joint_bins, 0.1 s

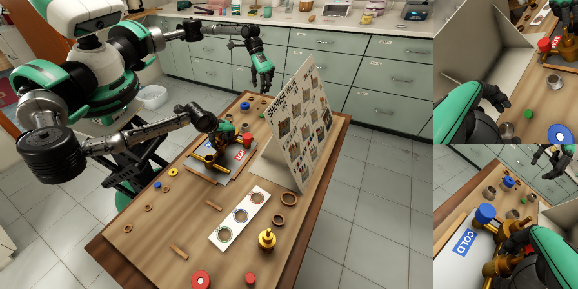R joints 102 41 -100 98 101 -46 -19, 517 -29 72, 0 -1 -100, 32 95 -1, 30, tips 14 23 124, 25 68 126, 7 69 125, -10 40 63, -21 39 57. L joints 95 62 -80 87 101 -61 -24, 596 272 144, 0 0 -100, -70 71 0, 47, tips 15 -15 124, 23 -77 125, 6 -78 125, -10 -40 66, -21 -39 59. Torso joints 204. Base. Camera 738 -546 604, -30 66 -69, 94 34 -8

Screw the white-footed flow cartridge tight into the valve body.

134 128 121 139 95 128 185 42 128 128 128 128 128 128 127 127 128 128 128 128 128 128 127 128 128 128 128 128 128 128 125 128 128 128 128 128 128 128 128 128 128 128 128 128 128 128 128 128 128 128
